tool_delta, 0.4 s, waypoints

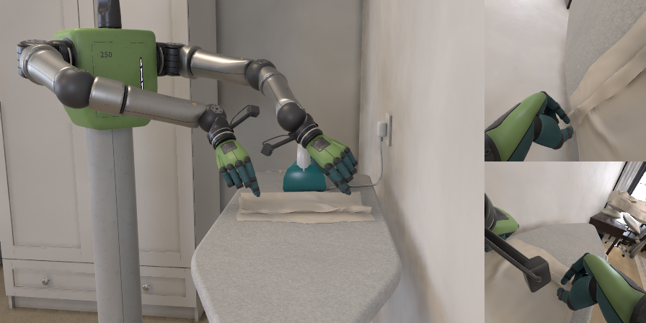R 27 291 1192, 41 91 -6, 11 -11 -99, 0, tips 15 36 124, 16 58 125, 6 44 74, -10 40 66, -21 39 59. L 237 289 1187, 55 84 4, -21 10 97, 0, tips 15 -36 124, 16 -57 125, 6 -44 74, -10 -41 66, -21 -39 59. Camera 1219, 0 18 98, 100 1 0

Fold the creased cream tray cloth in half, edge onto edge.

R494495519507503503503t500498500i500502501m500500500r500500500l500500500 L513505515495497507502t500502501i499497501m499500500r500500500l500499499
